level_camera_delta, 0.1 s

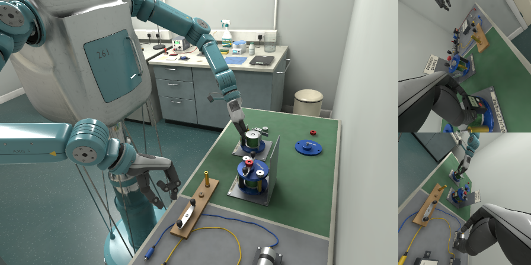R -116 447 431, 22 94 -26, 77 0 64, 12, tips 15 28 124, 15 65 126, 7 44 74. L 121 575 878, 30 95 1, -7 1 100, 21, tips 15 -21 124, 15 -69 125, 7 -45 63. Base. Camera 656, -5 53 84, 100 9 0

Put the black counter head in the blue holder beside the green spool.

Rt500500500i500500500m500499499 L500503499500500500485t501485497i502514497m500500500 B500500500
